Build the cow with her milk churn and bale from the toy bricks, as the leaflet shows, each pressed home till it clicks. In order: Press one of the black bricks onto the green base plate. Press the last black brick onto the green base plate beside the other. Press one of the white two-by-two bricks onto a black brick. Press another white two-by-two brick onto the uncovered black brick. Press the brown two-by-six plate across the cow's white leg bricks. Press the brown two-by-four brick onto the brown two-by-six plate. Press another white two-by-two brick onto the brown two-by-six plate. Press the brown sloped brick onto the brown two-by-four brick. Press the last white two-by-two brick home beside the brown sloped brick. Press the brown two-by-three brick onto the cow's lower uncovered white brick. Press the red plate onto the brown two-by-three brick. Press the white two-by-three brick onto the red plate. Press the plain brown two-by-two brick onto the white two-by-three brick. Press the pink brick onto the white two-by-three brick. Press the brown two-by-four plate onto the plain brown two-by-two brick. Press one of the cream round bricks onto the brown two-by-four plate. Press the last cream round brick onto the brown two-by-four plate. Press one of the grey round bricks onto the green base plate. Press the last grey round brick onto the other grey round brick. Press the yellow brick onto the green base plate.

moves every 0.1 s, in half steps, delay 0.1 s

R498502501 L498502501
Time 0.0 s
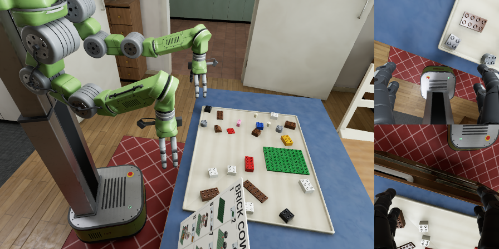C541 R481648389500600500483500598126t518426647i518574647m482574647r482426647e413615411 L512648494500600500517500401126t518574647i518426647m482426647r482574647e437602505

R503502501 L497502507
R510502500 L495500518
R524502500 L493500536
R540500499 L491500557
R552500498 L487500577
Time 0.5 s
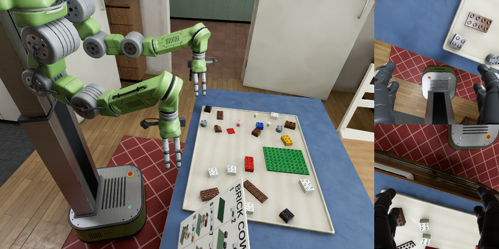C541 R485648389499600500483500599126t518426647i518574647m482574647r482426647e415614411 L511648499500600500517500401126t518574647i518426647m482426647r482574647e436602507

R555500499 L481500590
R544502501 L478500595
R530502501e528488495 L473498596e493496522
R514500500 L468498595
L464498592
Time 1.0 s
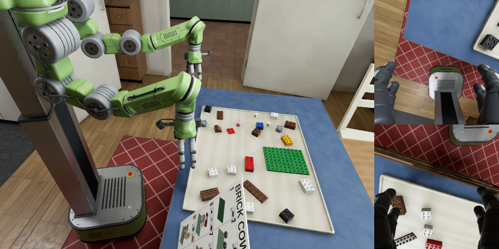C541 R497649388499600500483500598126t518426647i518574647m482574647r482426647e427613408 L507648522500600500517500401126t518574647i518426647m482426647r482574647e432603516

L460500590
L458500587
L455500584
L454500582
L449500578
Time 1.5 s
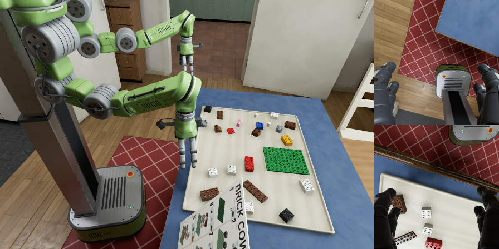C541 R497648388499600500483500599126t518426647i518574647m482574647r482426647e427613408 L495647546500600500517500401126t518574647i518426647m482426647r482574647e423603525

L447500575
L445498571
L443498570
L443500563
L450500551
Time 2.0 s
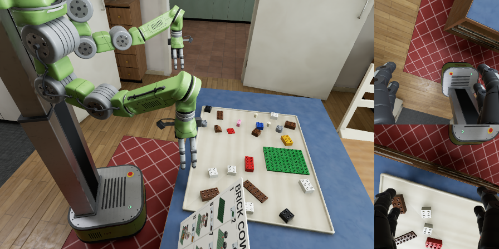C541 R497648388500600500483500598126t518426647i518574647m482574647r482426647e427613408 L482646565501600500517500401126t518574647i518426647m482426647r482574647e414603530

L463500537
L474502525
L485502513
hold
hold
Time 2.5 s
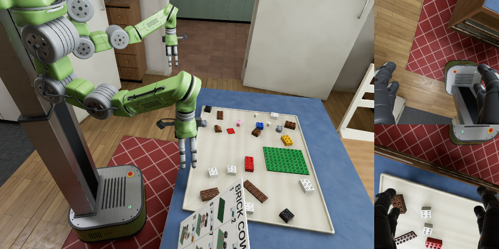C541 R497648388500600500483500599126t518426647i518574647m482574647r482426647e427613408 L476646571500600500517500401126t518574647i518426647m482426647r482574647e411602532

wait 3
R497504499 L497502499
R497506499
hold
R497502499 L497502499
hold
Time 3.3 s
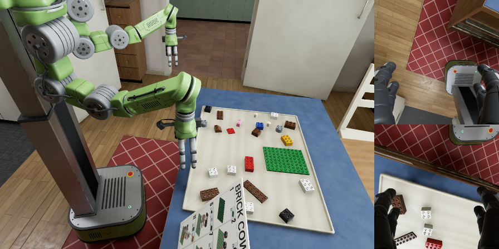C541 R497649388500600500483500598126t518426647i518574647m482574647r482426647e427613408 L476646571500600500517500401126t518574647i518426647m482426647r482574647e411602532

B500499501
B500496507
B501489517
B502481530
B503473542
B503466552
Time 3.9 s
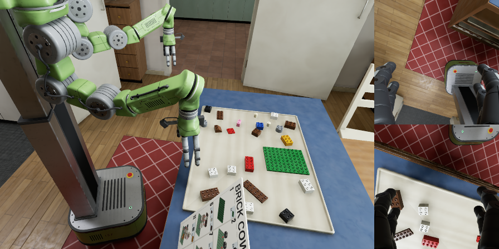C541 R502648392500600500477500597126t518426647i518574647m482574647r482426647e433613406 L470646572500600500523500403126t518574647i518426647m482426647r482574647e408602528

B504460561
B505456569
B507452576
B507450580
B507448582
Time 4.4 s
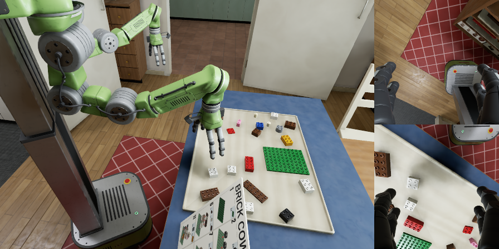C541 R522648403500600500455500589126t518426647i518574647m482574647r482426647e453613401 L449646571500600500545500411126t518574647i518426647m482426647r482574647e398603514

B507448583
B507449581
B507451577
B506454572
B505459565
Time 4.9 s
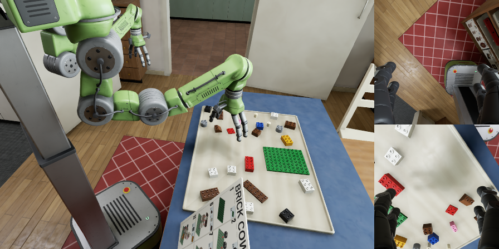C541 R543649424500600500431500573126t518426647i518574647m482574647r482426647e475613403 L424646564500600500569500427126t518574647i518426647m482426647r482574647e392603495

B504465556
B503471546
B502478534
B501486523
B500494510
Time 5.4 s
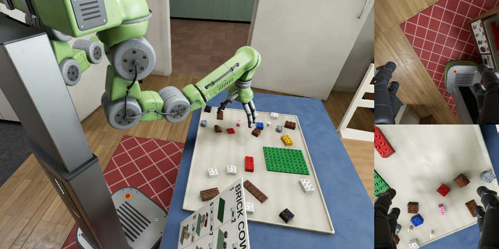C541 R551649439499600500420500560126t518426647i518574647m482574647r482426647e487613406 L411646557500600500580500440126t518574647i518426647m482426647r482574647e391603485

hold
hold
hold
hold
hold
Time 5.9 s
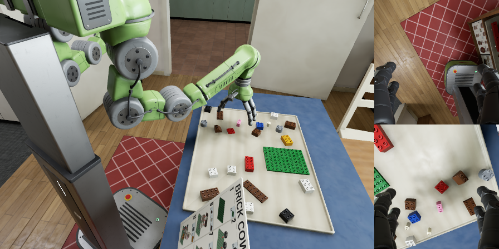C541 R551648440500600500419500559126t518426647i518574647m482574647r482426647e487613406 L410646557500600500581500441126t518574647i518426647m482426647r482574647e391603484

R500498500t500502500i500498500m500498500r500502500
R496492505t500508500i500492500m500492500r500508500
R491490511500498500500t500512500i500488500m500488500r500512500
R486492519500496500500t500511500i500489500m500489500r500511500
R485494527500494500500t500508500i500489500m500489500r500511500
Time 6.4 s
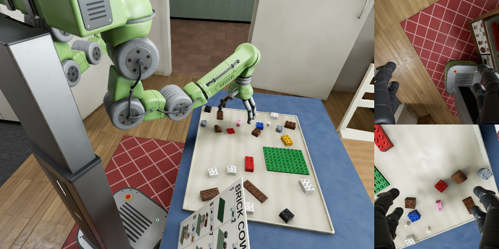C541 R550647442500600500419500558111t518436647i518563647m482563647r482437647e487612407 L410646557500600500581500441126t518574647i518426647m482426647r482574647e391603484

R484498533500494500500t500506500i500489500m500489500r500511500
R481502537500492500500t500505500i500489500m500489500r500511500
R479504541500492500500t500505500i500489500m500489500r500511500
R478506542502492499500t500507500i500489500m500489500r500511500e497492517
R476508543503492501500t500508500i500489500m500489500r500511500e497492517
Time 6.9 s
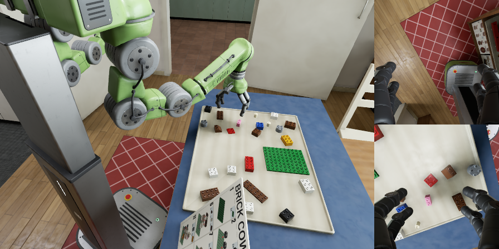C541 R546646452500600499415500553085t518446647i518547647m482547647r482453647e487611410 L410646557500600500581500441126t518574647i518426647m482426647r482574647e391602484

R476510543503492501500t500509500i500489500m500489500r500511500e498492518
R477512545500492500500t500509500i500488500m500488500r500512500e499494520
R477512545500492500500t500509500i500488500m500488500r500512500e499494520
R477514545502492499500t500509500i500494500m500494500r500506500e499494520
R478514542502492499500t500512499i500495499m500495499r500505499e498494518
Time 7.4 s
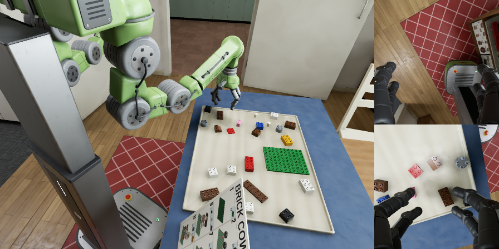C541 R540649463500600499412500547054t518460647i518530647m482530647r482470647e486611415 L410646557500600500581500441126t518574647i518426647m482426647r482574647e391602484

R478516542502492499500t500502499i500497499m500497499r500503499e499496520
R478516542503492501500t500508498i500485496m500485496r500515496
R478518542503492501500t500502500i500499500m500499500r500501500
R479518541500492500500t500504501i500503501m500503501r500497501
R480520538500492500500t500502501
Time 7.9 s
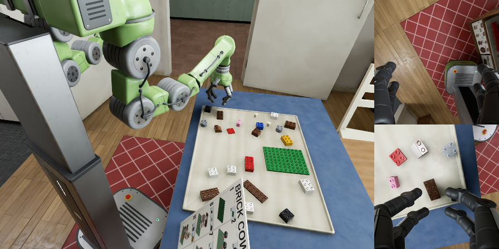C541 R535653475500600500409500541036t518470646i518522645m482522645r482478645e485612420 L410646557500600500581500441126t518574647i518426647m482426647r482574647e391602484

R480522538502492499500
R480522535503494501500
R483522528502496499500
R485522525502496499500
R489522520500496500500
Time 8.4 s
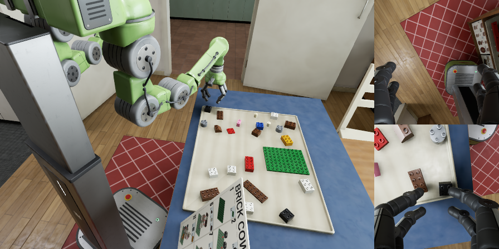C541 R530658484500600500406500535039t518472647i518527647m482527647r482473647e485615424 L410646557500600500581500441126t518574647i518426647m482426647r482574647e391602484

R492520517501496502500
R493520512
R496518508502498499500
R495516503
R497514499
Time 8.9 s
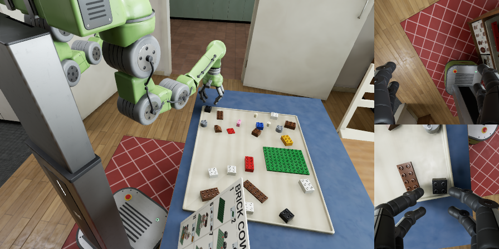C541 R529663488500600500406500533039t518472647i518527647m482527647r482473647e485617426 L410646557500600500581500441126t518574647i518426647m482426647r482574647e391602484

R499510498
hold
hold
hold
R495520503500498500500
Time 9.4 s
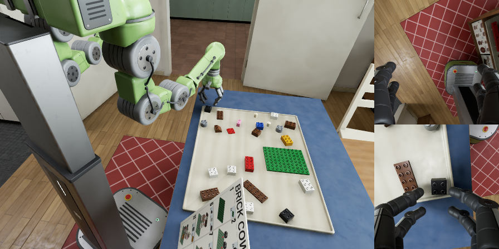C541 R528664488500600500406500533039t518472647i518527647m482527647r482473647e485618426 L410646557500600500581500441126t518574647i518426647m482426647r482574647e391602484

R494536509
R495540506
R498532501
R499526498
R501520497
